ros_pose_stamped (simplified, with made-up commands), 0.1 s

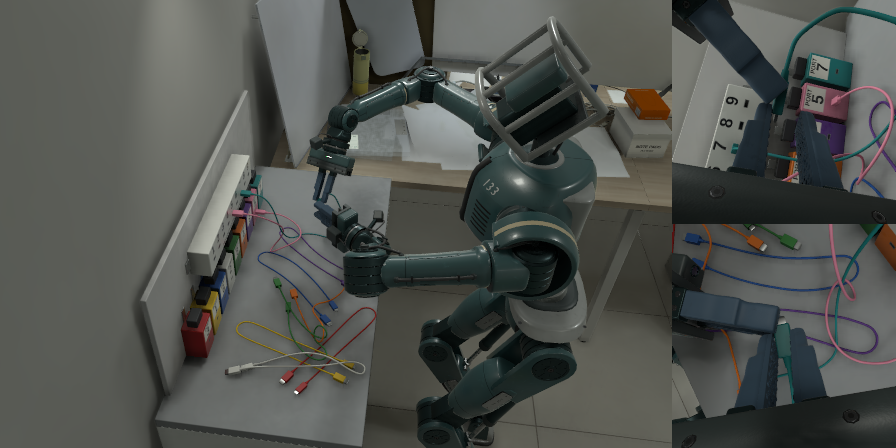R 507 -132 161, 20 55 -81, 94 -33 1, 12. L 505 -102 143, 76 -65 0, -1 -1 -100, 21. Base. Camera 313 1136 1175, 9 -75 -65, -99 -13 2
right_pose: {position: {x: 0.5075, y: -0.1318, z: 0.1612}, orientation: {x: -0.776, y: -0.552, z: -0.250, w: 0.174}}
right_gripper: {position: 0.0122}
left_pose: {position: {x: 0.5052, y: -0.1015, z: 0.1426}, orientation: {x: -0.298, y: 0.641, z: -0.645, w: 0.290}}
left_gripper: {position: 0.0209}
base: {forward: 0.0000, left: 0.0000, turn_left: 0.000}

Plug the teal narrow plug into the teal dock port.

right_pose: {position: {x: 0.5072, y: -0.1320, z: 0.1571}, orientation: {x: -0.778, y: -0.552, z: -0.247, w: 0.172}}
right_gripper: {position: 0.0002}
left_pose: {position: {x: 0.5052, y: -0.0895, z: 0.1446}, orientation: {x: -0.297, y: 0.639, z: -0.647, w: 0.290}}
left_gripper: {position: 0.0221}
